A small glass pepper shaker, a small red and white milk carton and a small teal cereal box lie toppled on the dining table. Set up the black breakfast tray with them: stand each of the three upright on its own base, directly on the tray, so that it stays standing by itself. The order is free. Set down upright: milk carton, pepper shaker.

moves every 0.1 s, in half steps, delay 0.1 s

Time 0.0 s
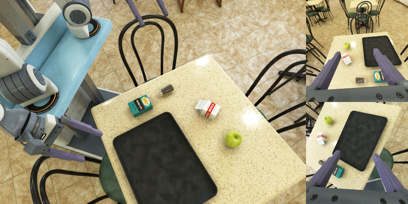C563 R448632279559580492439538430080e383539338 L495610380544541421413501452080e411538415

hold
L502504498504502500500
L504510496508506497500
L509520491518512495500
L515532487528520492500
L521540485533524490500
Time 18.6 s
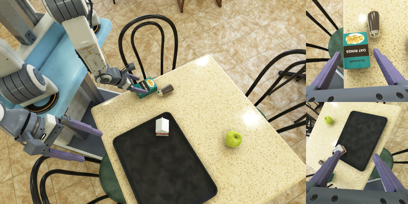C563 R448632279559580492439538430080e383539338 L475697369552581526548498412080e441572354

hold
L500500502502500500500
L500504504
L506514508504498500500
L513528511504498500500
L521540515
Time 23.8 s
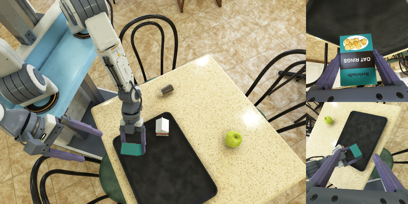C563 R448632279559580492439538430080e383539338 L470692285498574433599493488069e454579356

L530516430471486512500
L519510455478490507500
L510506475
L505502490
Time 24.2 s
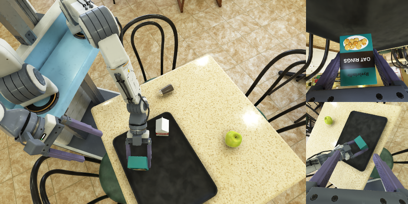C563 R448632279559580492439538430080e383539338 L475695272498561421600499497069e457591351

hold
hold
hold
L500512500
L500524500
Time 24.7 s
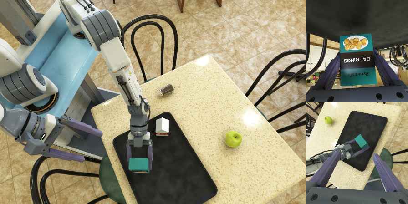C563 R448632279559580492439538430080e383539338 L475695271499559419600500498069e458593351

L500532500
L500530500
L500524500
L500518500
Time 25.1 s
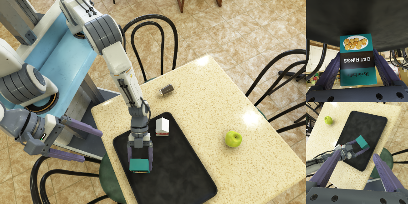C563 R448632279559580492439538430080e383539338 L475699271499559419600500498069e458596350

hold
L500504500500500500511
hold
hold
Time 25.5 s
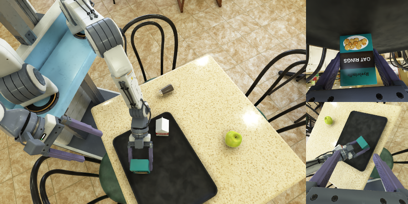C563 R448632279559580492439538430080e383539338 L475702271499559419600500498073e459598349

hold
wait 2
L499492518
L500482538
L502466564
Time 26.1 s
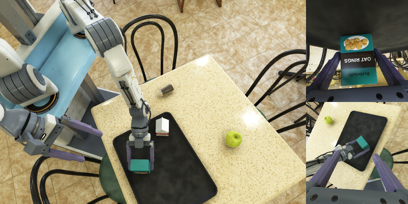C563 R448632279559580492439538430080e383539338 L475701272499559419600500498080e459598349

L501456582
L504452588504502498500
L505454584508504496500
L511450577517506487500
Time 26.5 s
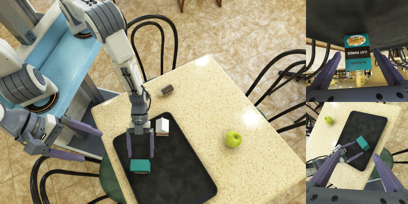C563 R448632279559580492439538430080e383539338 L476695284499560420600499498080e461589355

L515448577527508480500
L521444579532512474500
L523444581536512472500
L525446581538514468500
